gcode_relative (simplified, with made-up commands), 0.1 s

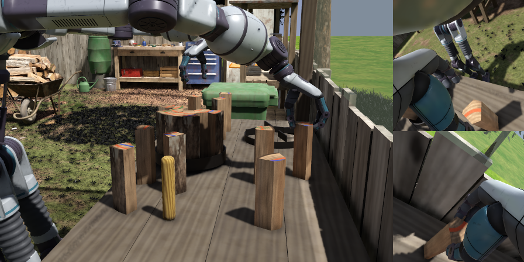R 938 -36 1030, 0 -1 -100, 97 -24 1, 49, tips 22 23 153, 30 91 154, 6 92 154. L 597 503 1117, 1 0 -100, 79 61 0, 91, tips 22 -2 153, 30 -113 154, 6 -114 154. Base. Camera 563 -1286 1344, 2 97 -26, 100 -2 -1

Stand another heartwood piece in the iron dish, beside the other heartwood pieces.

T1 G91 G1 X-0.4 Y0.1 Z7.5 A0.0 B0.0 C0.0 S33.6
T2 G91 G1 X0.0 Y0.0 Z0.0 A0.0 B0.0 C0.0 S91.2
